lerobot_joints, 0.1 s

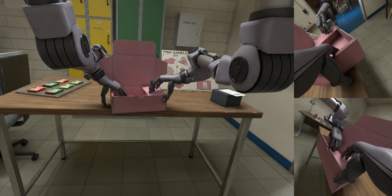R joints -9 4 104 58 -67 -63, 405 -118 874, 14 38 -92, 52 76 39, 65, tips 16 7 125, 24 86 126, 5 89 125, -14 87 122, -36 85 109. L joints 9 -9 80 30 -86 -85, 429 93 815, 0 -4 -100, -8 100 -4, 68, tips 15 -9 124, 24 -86 125, 5 -98 125, -14 -86 121, -36 -86 109. Torso joints 585. Base. Camera -268 18 1097, 94 -12 -33, -10 -99 6
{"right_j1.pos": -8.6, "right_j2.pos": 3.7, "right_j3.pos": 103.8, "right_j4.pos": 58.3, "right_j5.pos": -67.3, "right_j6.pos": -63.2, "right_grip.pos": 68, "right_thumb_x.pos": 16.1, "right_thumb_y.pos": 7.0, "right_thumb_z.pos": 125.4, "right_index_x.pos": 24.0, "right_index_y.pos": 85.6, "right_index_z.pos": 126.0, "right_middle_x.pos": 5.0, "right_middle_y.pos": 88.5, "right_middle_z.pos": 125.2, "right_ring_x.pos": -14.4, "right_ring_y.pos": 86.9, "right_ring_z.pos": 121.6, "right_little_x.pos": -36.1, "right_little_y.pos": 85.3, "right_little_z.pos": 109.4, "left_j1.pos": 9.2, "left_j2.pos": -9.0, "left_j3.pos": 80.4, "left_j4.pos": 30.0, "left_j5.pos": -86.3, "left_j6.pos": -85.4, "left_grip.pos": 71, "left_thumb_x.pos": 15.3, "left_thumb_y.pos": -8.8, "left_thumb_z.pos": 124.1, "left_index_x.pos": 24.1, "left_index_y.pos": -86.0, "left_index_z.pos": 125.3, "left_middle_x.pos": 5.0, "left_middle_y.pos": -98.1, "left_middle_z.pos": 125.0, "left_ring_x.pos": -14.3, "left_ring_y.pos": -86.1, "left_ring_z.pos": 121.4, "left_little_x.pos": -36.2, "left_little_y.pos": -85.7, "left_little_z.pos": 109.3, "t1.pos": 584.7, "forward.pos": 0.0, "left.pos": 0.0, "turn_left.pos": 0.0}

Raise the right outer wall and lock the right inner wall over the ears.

{"right_j1.pos": -8.9, "right_j2.pos": 3.7, "right_j3.pos": 103.9, "right_j4.pos": 58.6, "right_j5.pos": -67.1, "right_j6.pos": -63.4, "right_grip.pos": 49, "right_thumb_x.pos": 16.1, "right_thumb_y.pos": 18.4, "right_thumb_z.pos": 124.9, "right_index_x.pos": 24.0, "right_index_y.pos": 81.2, "right_index_z.pos": 126.0, "right_middle_x.pos": 5.0, "right_middle_y.pos": 84.0, "right_middle_z.pos": 125.2, "right_ring_x.pos": -14.4, "right_ring_y.pos": 83.4, "right_ring_z.pos": 121.6, "right_little_x.pos": -35.6, "right_little_y.pos": 83.3, "right_little_z.pos": 109.4, "left_j1.pos": 8.5, "left_j2.pos": -9.3, "left_j3.pos": 79.0, "left_j4.pos": 28.7, "left_j5.pos": -85.0, "left_j6.pos": -86.2, "left_grip.pos": 67, "left_thumb_x.pos": 17.0, "left_thumb_y.pos": -11.5, "left_thumb_z.pos": 124.5, "left_index_x.pos": 24.0, "left_index_y.pos": -84.5, "left_index_z.pos": 125.9, "left_middle_x.pos": 5.0, "left_middle_y.pos": -96.3, "left_middle_z.pos": 125.7, "left_ring_x.pos": -14.5, "left_ring_y.pos": -85.9, "left_ring_z.pos": 121.4, "left_little_x.pos": -36.3, "left_little_y.pos": -86.0, "left_little_z.pos": 109.0, "t1.pos": 583.6, "forward.pos": -0.1, "left.pos": 0.1, "turn_left.pos": 0.0}
